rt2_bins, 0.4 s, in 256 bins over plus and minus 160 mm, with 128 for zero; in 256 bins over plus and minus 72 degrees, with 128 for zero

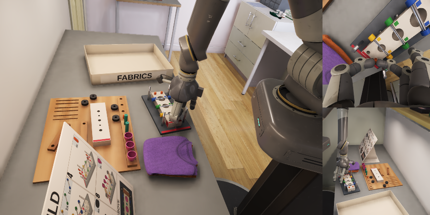R 378 -72 46, -2 0 -100, -18 -98 0, 3, tips 0 -15 158, 30 95 176, 0 11 160, -30 96 176. Camera 367 574 588, 10 -77 -62, -96 -23 14

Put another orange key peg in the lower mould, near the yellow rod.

0 128 128 126 128 128 128 255 128 124 130 128 128 128 128 134 131 128 128 128
